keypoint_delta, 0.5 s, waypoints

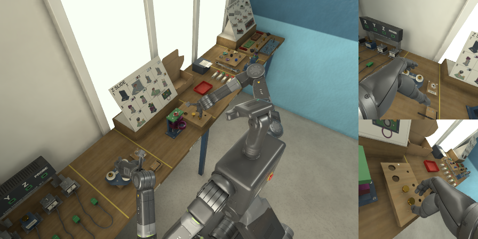R 116 1061 1004, 0 100 0, -5 0 100, 35, tips 15 22 124, 24 72 125, 6 73 125, -10 40 66, -21 39 60. L -247 931 578, 4 64 76, 100 0 -5, 96, tips 15 12 123, 21 -106 124, 4 -106 125, -13 -107 122, -28 -104 102. Base. Camera 1145, -1 74 67, 100 2 0

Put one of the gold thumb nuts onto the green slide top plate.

R501534500499500495499500504t500500499i500499500m500499500r500500499l501500500 L500500500 B500500500
